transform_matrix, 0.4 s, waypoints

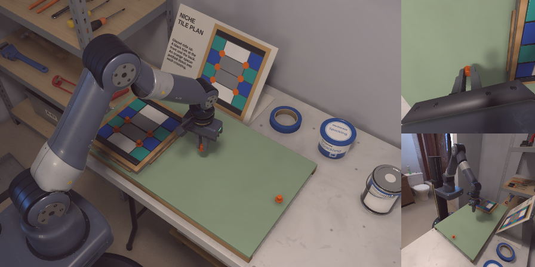R 528 -123 860, 0 0 -100, -14 99 0, 13. Base. Camera -158 -632 1917, 52 39 -76, 60 -80 0
matrix: -0.990 -0.143 0.002 0.528 -0.143 0.990 -0.002 -0.123 -0.002 -0.002 -1.000 0.860; gripper: 0.013
base: 0.000 0.000 0.000

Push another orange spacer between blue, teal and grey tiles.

matrix: -0.994 -0.108 0.003 0.546 -0.108 0.994 -0.001 0.022 -0.003 -0.001 -1.000 0.847; gripper: 0.008
